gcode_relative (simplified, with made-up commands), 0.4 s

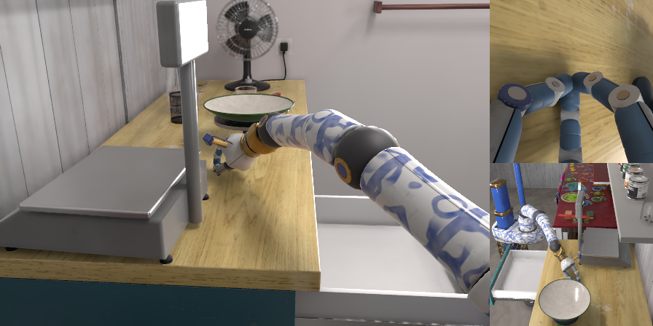R 732 -521 17, 74 -39 -54, -16 -89 42, 0, tips 0 -6 147, 7 4 148, -5 2 147. Camera 205 489 438, 39 -86 -34, -91 -41 -2

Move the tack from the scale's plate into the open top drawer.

G91 G1 X-54.9 Y15.9 Z-0.5 A3.4 B6.8 C6.1 S0.3
M100 (thumb) 0.0 1.6 -0.9
M100 (index) -2.8 -2.4 -1.6
M100 (middle) 2.7 -0.9 -1.6
